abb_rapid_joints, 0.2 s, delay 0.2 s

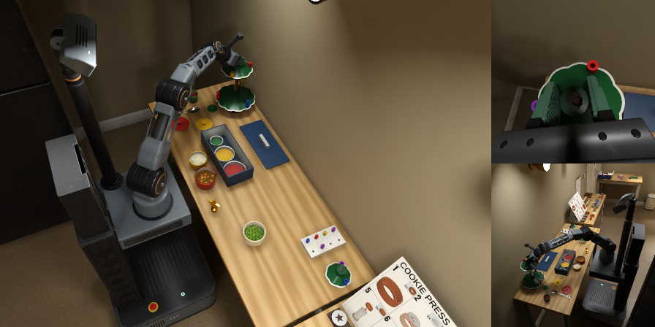R joints -43 41 60 -37 35 -132, 622 430 294, 76 23 -61, 29 -96 0, 37. Torso joints 484. Base. Camera -37 -858 1397, 31 53 -79, 90 -44 6
MoveAbsJ [-42.6,41.1,60.3,-36.6,34.7,-132.2], vmax, fine, tool0;
g_MoveTo 37.3;
Set_torso [483.6];
Set_base [0.0,0.0,0.0];

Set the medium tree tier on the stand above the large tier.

MoveAbsJ [-42.8,43.2,61.0,-39.6,32.4,-128.6], vmax, fine, tool0;
g_MoveTo 27.3;
